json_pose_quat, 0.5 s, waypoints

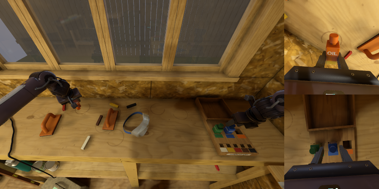R 471 -503 1108, 26 -1 -97, -3 -100 0, 48. L 635 431 1117, 41 19 -89, -58 81 -9, 32. Base. Head 0 43. Camera 139 0 1646, 73 0 -69, 0 -100 0
{"right": {"position": [0.471, -0.503, 1.108], "rotation": [0.002, 0.991, -0.013, 0.131], "gripper": 0.048}, "left": {"position": [0.635, 0.431, 1.117], "rotation": [0.230, -0.306, 0.923, 0.026], "gripper": 0.032}, "base": [0.000, 0.000, 0.000], "head": [-0.001, 0.751]}

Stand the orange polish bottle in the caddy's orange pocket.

{"right": {"position": [0.479, -0.445, 1.163], "rotation": [-0.038, 0.980, 0.028, 0.192]}, "left": {"position": [0.611, 0.285, 1.144], "rotation": [0.195, -0.405, 0.884, -0.131], "gripper": 0.027}}
